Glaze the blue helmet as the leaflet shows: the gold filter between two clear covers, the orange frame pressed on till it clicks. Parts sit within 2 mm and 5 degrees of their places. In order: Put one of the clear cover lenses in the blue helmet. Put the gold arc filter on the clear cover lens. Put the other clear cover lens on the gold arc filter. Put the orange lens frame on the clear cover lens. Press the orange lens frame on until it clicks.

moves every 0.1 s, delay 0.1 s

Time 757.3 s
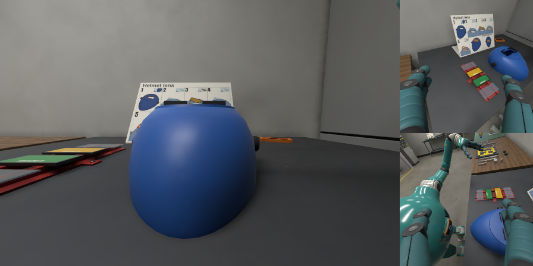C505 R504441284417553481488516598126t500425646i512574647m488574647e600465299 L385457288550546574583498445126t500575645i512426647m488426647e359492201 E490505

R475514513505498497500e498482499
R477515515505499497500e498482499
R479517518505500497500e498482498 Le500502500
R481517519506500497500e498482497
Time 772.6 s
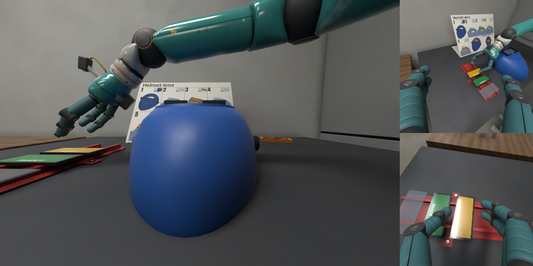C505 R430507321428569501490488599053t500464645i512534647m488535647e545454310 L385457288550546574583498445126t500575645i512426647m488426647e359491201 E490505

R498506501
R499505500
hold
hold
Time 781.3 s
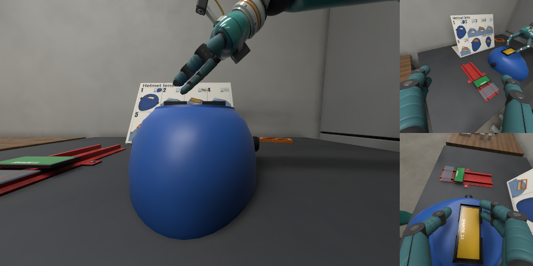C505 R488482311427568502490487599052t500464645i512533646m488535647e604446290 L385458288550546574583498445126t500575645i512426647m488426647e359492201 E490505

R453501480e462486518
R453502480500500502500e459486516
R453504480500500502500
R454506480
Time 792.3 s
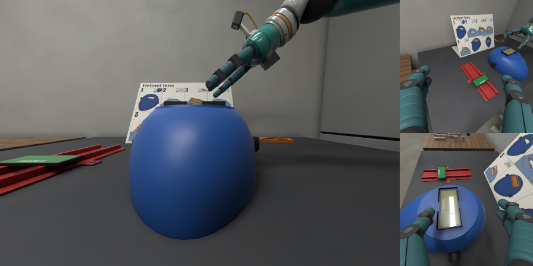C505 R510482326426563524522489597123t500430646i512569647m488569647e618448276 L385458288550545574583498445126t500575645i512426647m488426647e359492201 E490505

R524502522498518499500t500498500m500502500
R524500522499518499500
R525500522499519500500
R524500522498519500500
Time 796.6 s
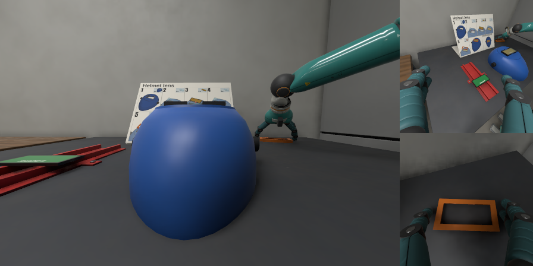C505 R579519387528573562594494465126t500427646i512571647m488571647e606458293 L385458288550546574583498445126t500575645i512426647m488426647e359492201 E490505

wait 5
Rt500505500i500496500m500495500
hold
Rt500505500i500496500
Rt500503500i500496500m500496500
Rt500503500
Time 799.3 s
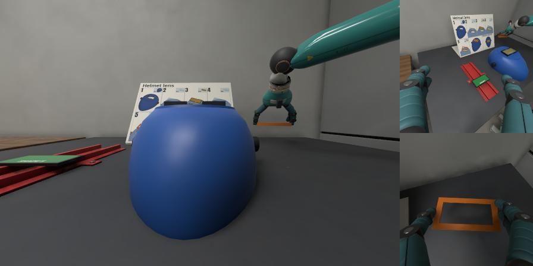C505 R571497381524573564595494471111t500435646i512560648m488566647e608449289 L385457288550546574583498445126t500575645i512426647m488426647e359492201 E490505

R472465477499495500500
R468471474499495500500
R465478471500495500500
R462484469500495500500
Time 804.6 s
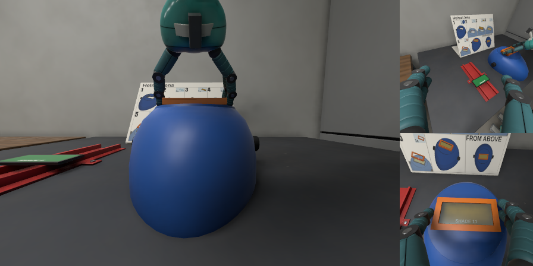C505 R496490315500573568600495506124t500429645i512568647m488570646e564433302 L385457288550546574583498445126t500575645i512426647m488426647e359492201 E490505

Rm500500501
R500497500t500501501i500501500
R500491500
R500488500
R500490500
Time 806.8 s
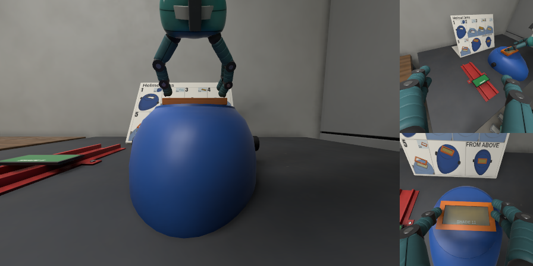C505 R496485315500573569600495506092t500444646i512554647m488553647e565431301 L385457288550546574583498445126t500575645i512426647m488426647e359492201 E490505

Rt500514500i500490500m500491500
R500502500500500499500t500496499i500506500m500507500
R500504499499500498500t500496499
R500508499499499498500
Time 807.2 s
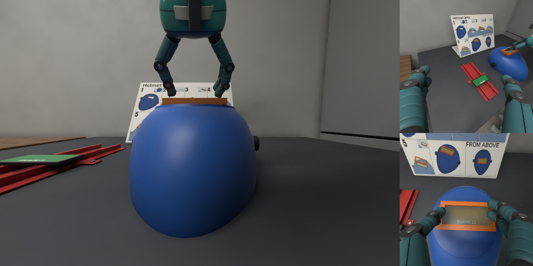C505 R496486315501573568600494506079t500452646i512547647m488547647e564431301 L385457288550546574583498445126t500575645i512426647m488426647e359492201 E490505

R500510500e495501500
R500512500500500499500
R500514500t500498500m500502500
R501515501t500497500
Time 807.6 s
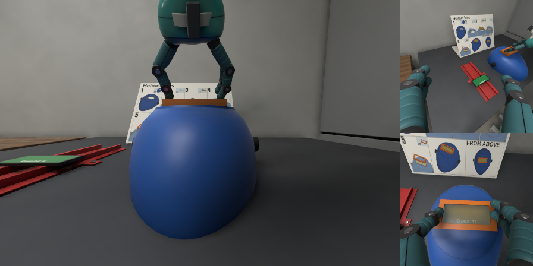C505 R496488315501572569600492506086t500449646i512552647m488552646e563431301 L385458288550545574583498445126t500575645i512426647m488426647e359492201 E490505

Rt500496499
Rt500495500
Rt500495500
Rt500494500
R502511500t500493500i500502499m500502501
R502505501497500501500t500492500
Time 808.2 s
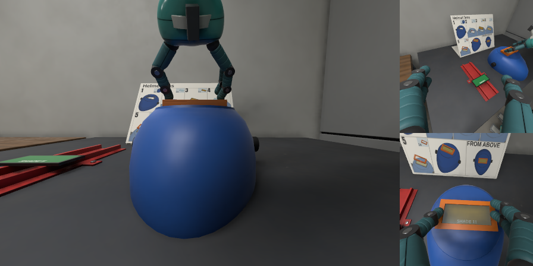C505 R496488315501572570600493506087t500448645i512552647m488552646e563431301 L385458288550545574583498445126t500575645i512426647m488426647e359492201 E490505

R501500501t500492500
R501496501499501502500t500496500i500501500m500503501
R501494501t500502500m500504500
R500495500t500504500m500501500
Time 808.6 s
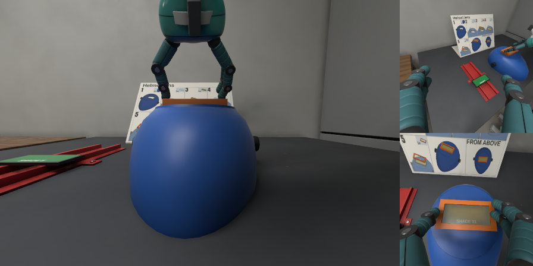C505 R496486315500573568600494506096t500441645i512554646m488554647e565430300 L385457288550546574583498445126t500575645i512426647m488426647e359492201 E490505

Rm500499499
hold
Rm500499500
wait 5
R500493500t500492500i500509500m500509500
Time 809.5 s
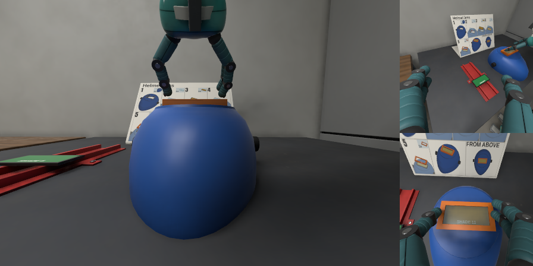C505 R496486315500573568600495506092t500445645i512554646m488554647e565430300 L385457288550546574583498445126t500575645i512426647m488426647e359492201 E490505

R500485499t500483500i500517500m500517500
R500475493t500485501i500517500m500517500
R500468486t500489500
R501466475i500503500
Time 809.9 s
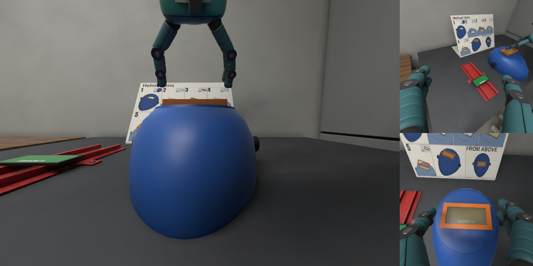C505 R496477313500573568600495506124t500430646i512570647m488570647e566425297 L385457288550546574583498445126t500575645i512426647m488426647e359492201 E490505

R501470466e494476483
R500473464e492475482
R500477466
R500482472
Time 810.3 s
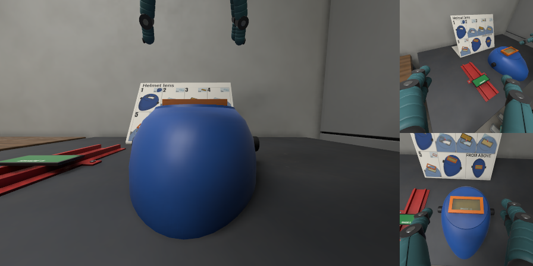C505 R496464299500573569600495506126t500427646i512572647m488572647e563415290 L385458288550545574583498445126t500575645i512426647m488426647e359492201 E490505

R500487480
R500490487
R501494492
R500497496
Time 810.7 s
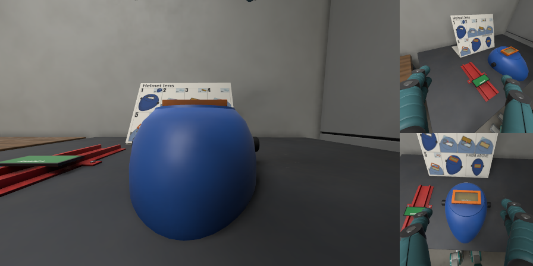C505 R496459291500573568600495506126t500427646i512572647m488572647e561412287 L385458288550546574583498445126t500575645i512426647m488426647e359492201 E490505

hold
R500500500
R500500500
hold
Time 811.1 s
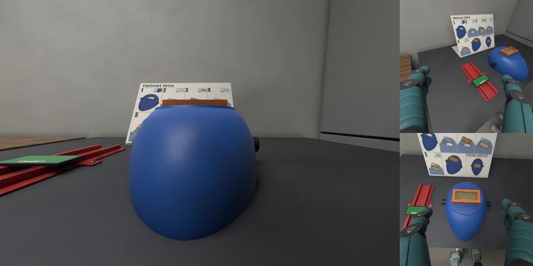C505 R496458290500573568600495506126t500427646i512572647m488572647e561412286 L385458288550546574583498445126t500575645i512426647m488426647e359492201 E490505

hold
hold
hold
hold
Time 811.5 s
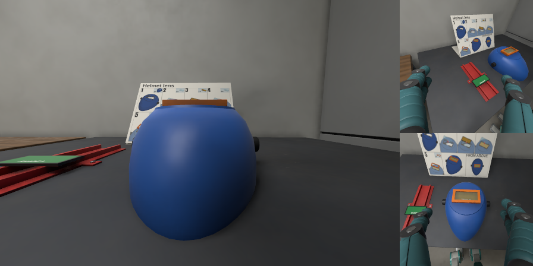C505 R496458290500573568600495506126t500427646i512572647m488572647e561412286 L385458288550546574583498445126t500575645i512426647m488426647e359492201 E490505

hold
hold
hold
hold
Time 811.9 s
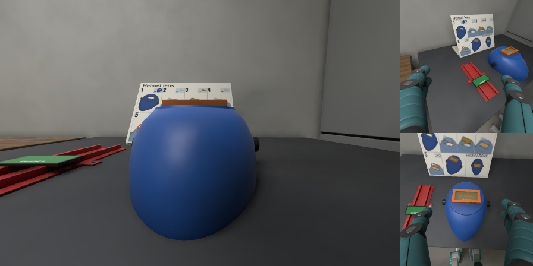C505 R496458290500573568600495506126t500427646i512572647m488572647e561412286 L385458288550546574583498445126t500575645i512426647m488426647e359492201 E490505

done
